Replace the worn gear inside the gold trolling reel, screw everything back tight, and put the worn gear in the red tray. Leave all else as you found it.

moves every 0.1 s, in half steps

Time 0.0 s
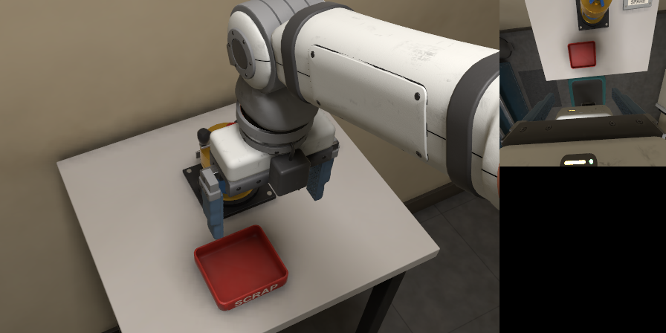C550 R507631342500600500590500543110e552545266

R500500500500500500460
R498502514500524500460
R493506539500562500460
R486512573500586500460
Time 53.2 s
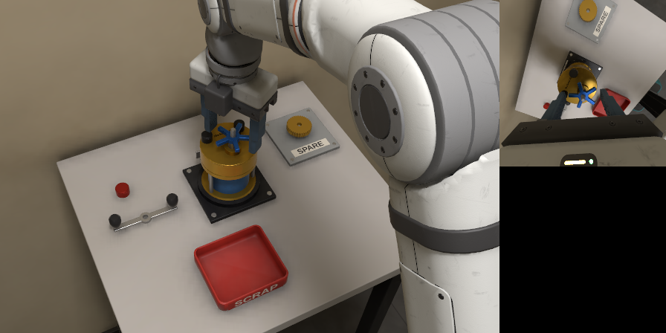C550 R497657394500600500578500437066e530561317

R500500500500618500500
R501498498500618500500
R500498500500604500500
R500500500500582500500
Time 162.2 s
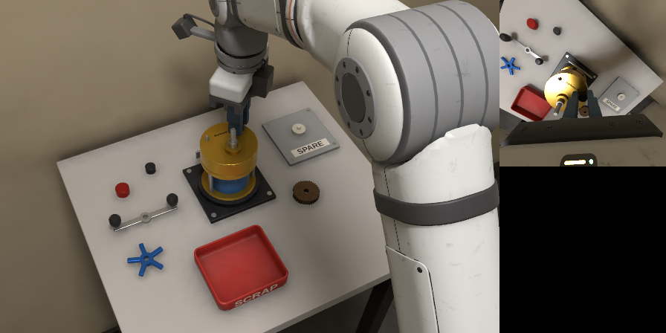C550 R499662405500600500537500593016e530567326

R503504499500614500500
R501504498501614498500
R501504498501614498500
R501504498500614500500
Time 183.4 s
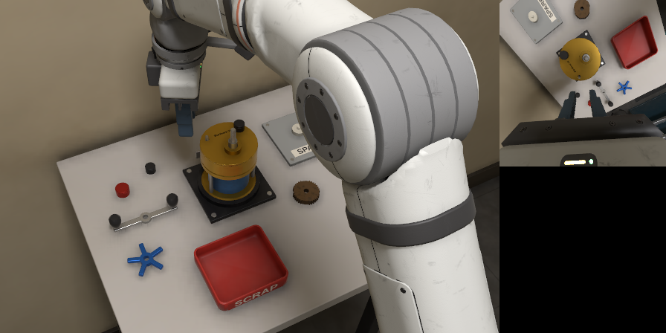C550 R481654397500600500498500400026e522566321

R461526508500382500500
R463528509498382499500
R467530513498384499500
R469532514500384500500
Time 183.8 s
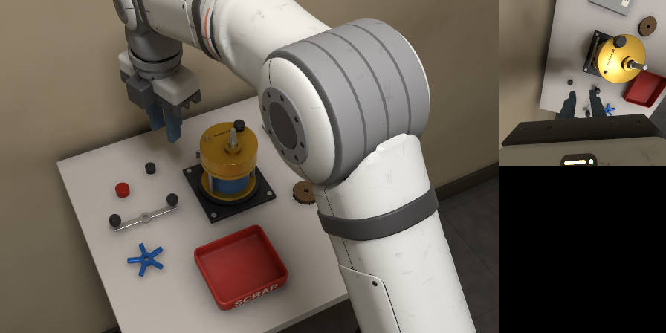C550 R472661400501600500582499442026e516571326

R472534513499384502500
R474536512499384502500
R478540514500396500500
R482540511500418500500
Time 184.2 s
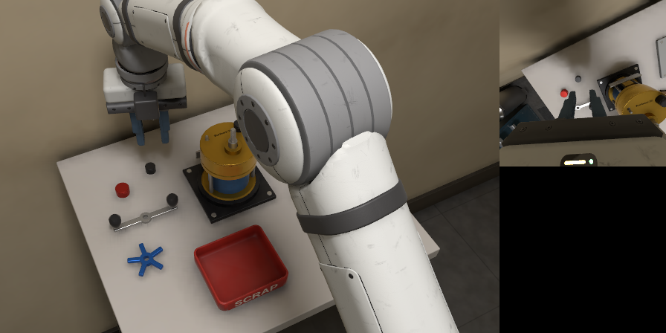C550 R466669403500600500598500522026e512577330

R485538508500448500500
R490534507
R494530504
R495524502502500501500
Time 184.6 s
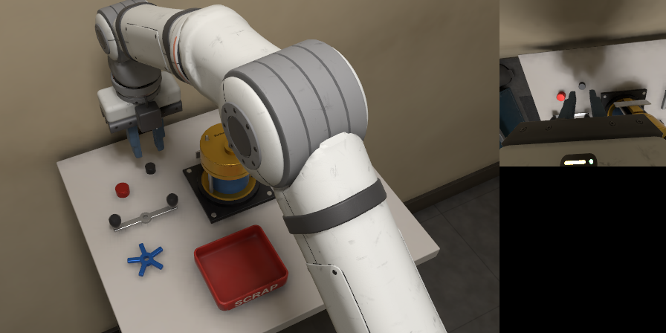C550 R463677404500600500590500543026e509582333

R497520501
R500516500
R500510500
hold
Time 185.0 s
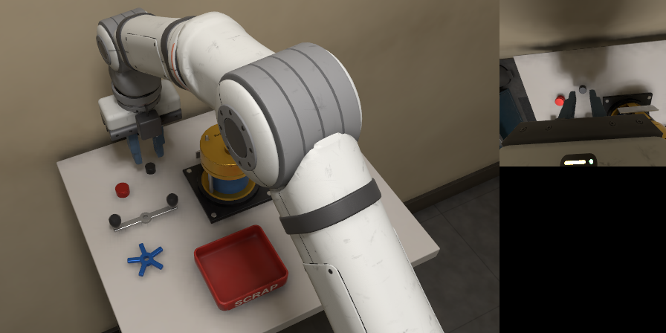C550 R463681405500600500590500543026e509583334

hold
hold
R501524498
R501546498
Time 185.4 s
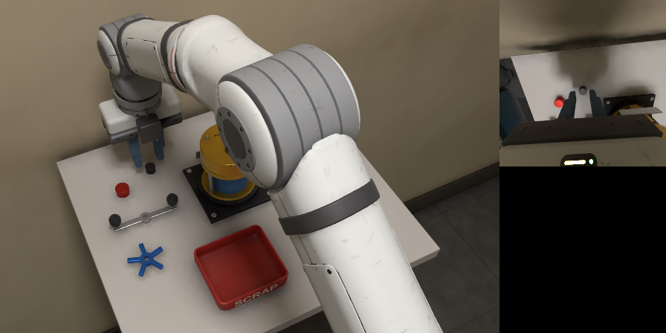C550 R463682404500600501590500543026e508584334

R500544500
R500524500
R500508500
hold
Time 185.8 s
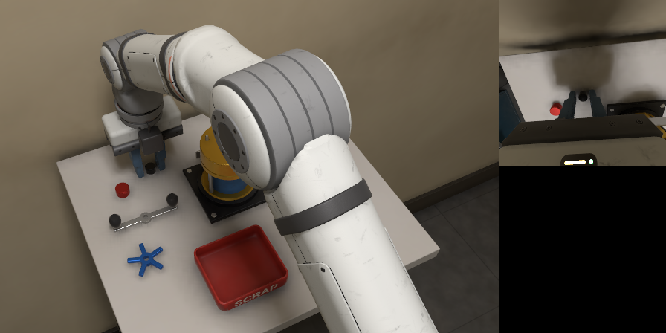C550 R463689404500600500590500543026e507587336

hold
R501500498500500500474
hold
R500498500
hold
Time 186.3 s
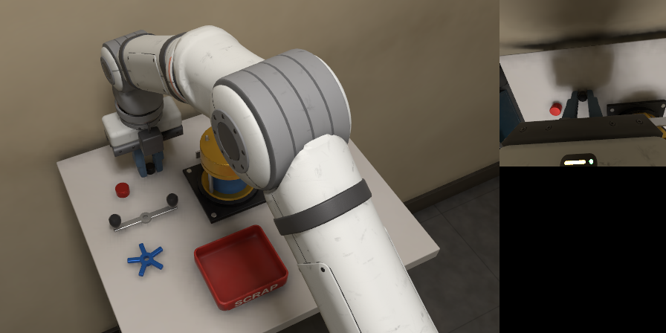C550 R463689404500600500590500543016e507587336

hold
hold
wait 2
R500486500
R500472500
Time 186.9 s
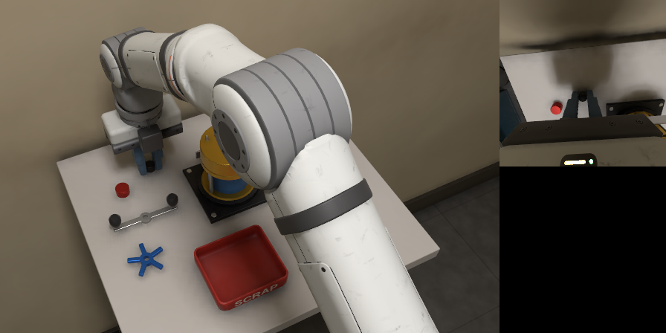C550 R463687405500600500590500543016e508586336

R505464498
R510460498
R515454496
R520444496498494499500
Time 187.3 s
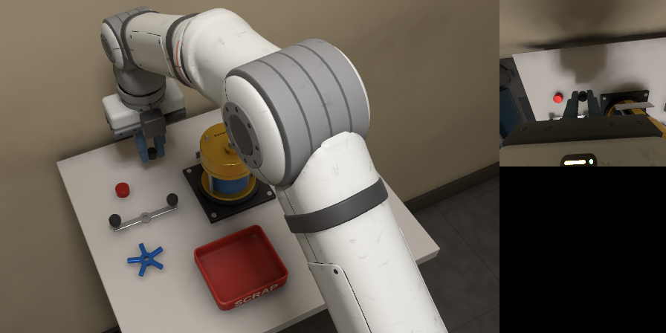C550 R465678404500600500590500544016e510582333

R528440493498464499500
R531438495500428500500
R535440492500402500500
R535440492498388499500
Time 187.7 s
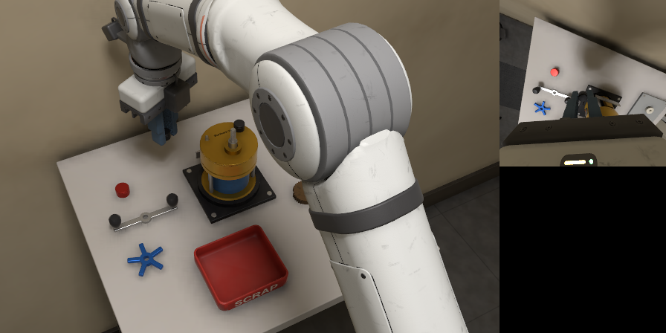C550 R472665402500600500552500585016e515574328

R536442493498384499500
R539444492500382500500
R539450492500382500500
R537458491500382500500
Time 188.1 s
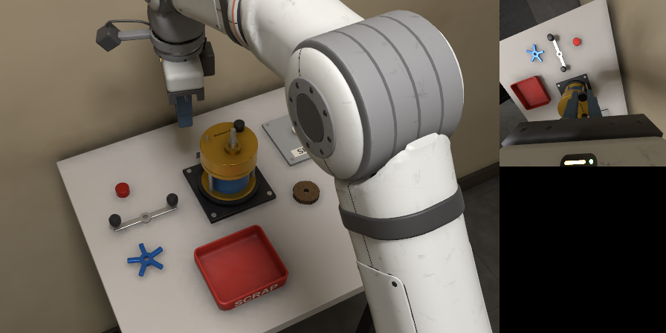C550 R479654401500600500478500598016e521568324

R535474492500382500500
R530486492500382500500
R524506496501382498500
R519524498501382498500
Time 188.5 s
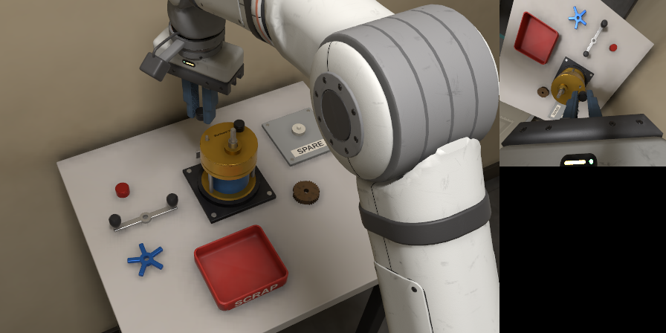C550 R486651399500600500411500546016e525564321

R512532499500382500500
R505534498500390500500
R501530498500430500500
R501522498500472500500
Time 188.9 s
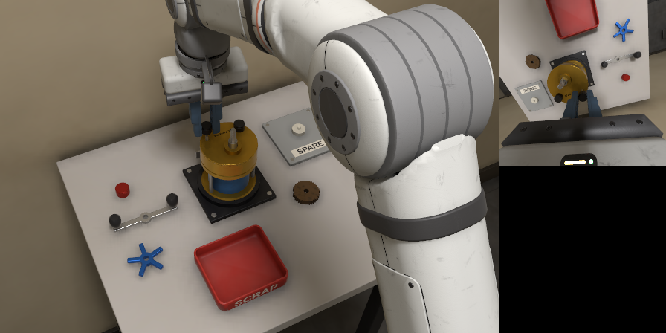C550 R487659399500600500404500473016e525565322

R500510500
hold
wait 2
R501500498
R501502498
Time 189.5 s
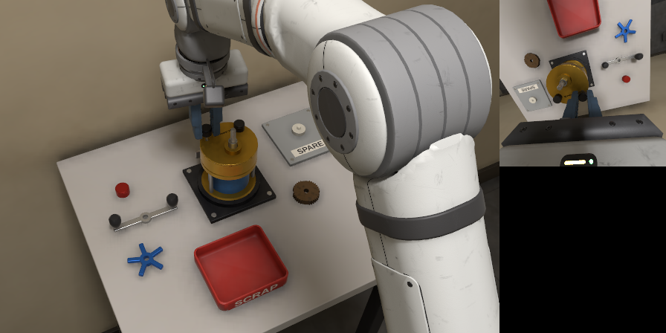C550 R487660399500600500404500472016e525565322

R500506500
R500510500
hold
hold
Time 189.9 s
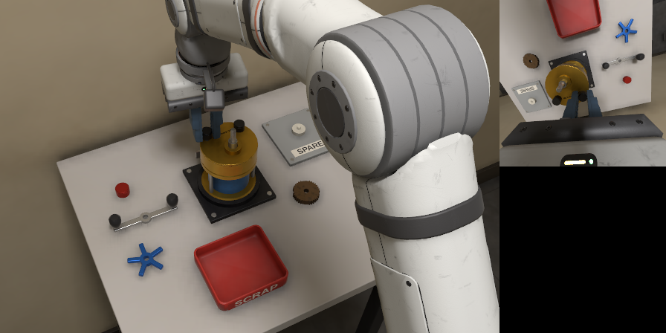C550 R488661399500600500404500472016e525566323

hold
R500500500
hold
R500506500
R500508500500508500500
R500506500500548500500
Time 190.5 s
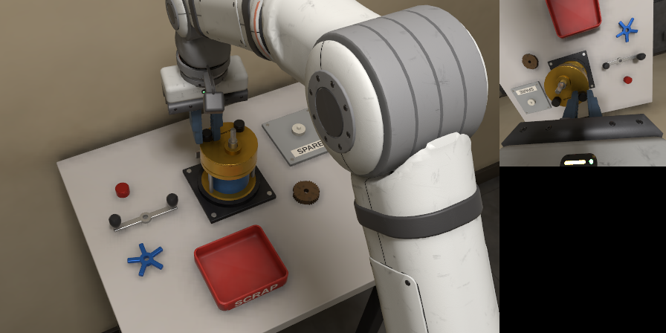C550 R488662399500600500404500473016e525566323

R500502500500590500500
R500502500500610500500
R500502500500614500500
R500502500500614500500
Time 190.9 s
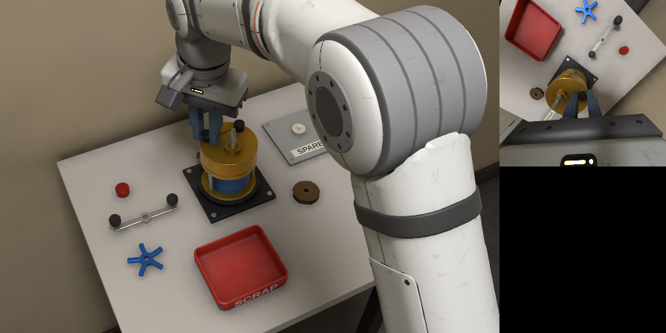C550 R488663399500600500412500547016e525566323

R500502500500614500500
R500502500500614500500
R500502500500614500500
R500502500500614500500
